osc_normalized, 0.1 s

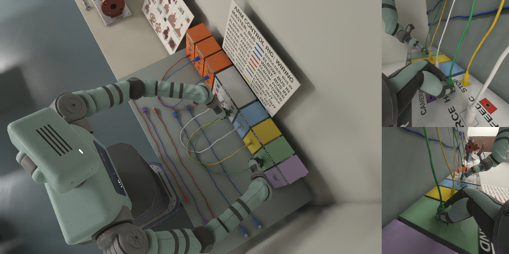R 626 -212 913, 74 3 -67, -8 100 -4, 3, tips 15 29 105, 13 51 106, 5 37 53. L 624 69 913, 69 -1 -73, 10 99 8, 3, tips 15 -28 104, 13 -51 105, 6 -37 53. Base. Camera 235 -243 2058, 16 28 -95, 87 -49 1

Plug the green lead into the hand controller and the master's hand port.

[-0.017, -0.001, 0.003, 0.050, 0.006, -0.042, 1.00, 0.000, 0.000, 0.000, 0.000, 0.000, 0.000, 0.000, 0.000, 0.000, -0.018, -0.002, 0.003, -0.031, 0.003, 0.029, 1.00, 0.000, 0.000, 0.000, 0.000, 0.000, 0.000, 0.000, 0.000, 0.000, 0.000, 0.000, 0.000]
